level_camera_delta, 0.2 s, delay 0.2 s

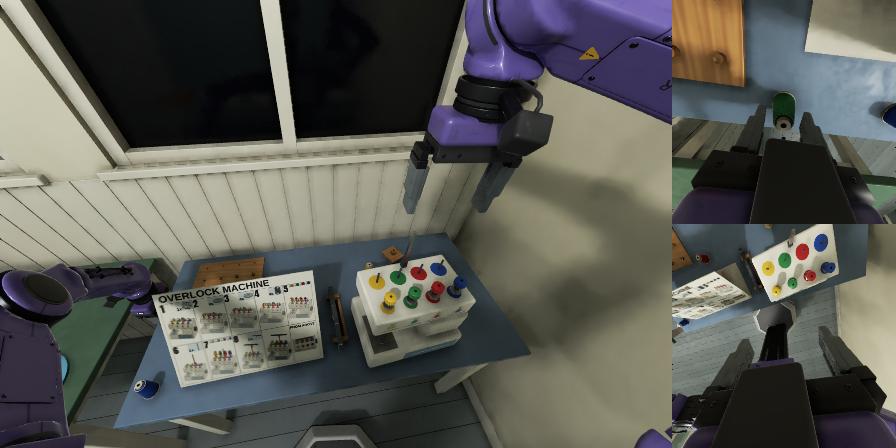R 159 199 260, 0 100 0, 100 0 3, 94. L -571 741 345, 0 100 -1, 10 -1 -99, 50. Base. Camera 1520, 0 68 73, 100 0 0

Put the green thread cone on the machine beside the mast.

R500500500 L500501500500500500460
